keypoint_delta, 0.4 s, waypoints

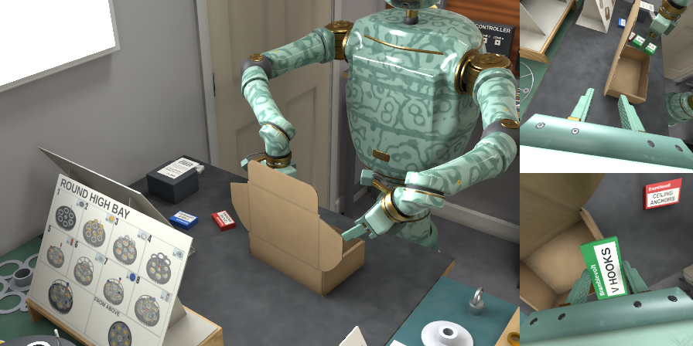R 19 875 1355, 0 100 2, -48 -2 88, 54. L 175 754 1049, -54 72 44, 61 -2 79, 44. Base. Camera 1000, -2 50 87, 100 4 0

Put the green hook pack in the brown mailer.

R525530435511499516489500479 L500500500500500500500500500 B500500500
